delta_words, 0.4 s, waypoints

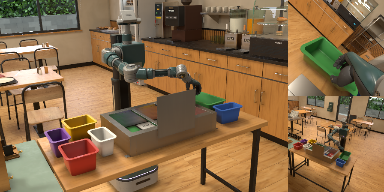R 304 619 1927, 8 99 8, 75 -11 66, 28, tips 15 25 124, 21 68 125, 4 69 125, -13 69 122, -27 71 109. Base. Camera 756, -1 31 95, 100 4 0

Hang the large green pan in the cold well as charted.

R down 41 away 1 tipaway 0 close 1t500501500i500498500m500498500r500498500l500499500 B500500500
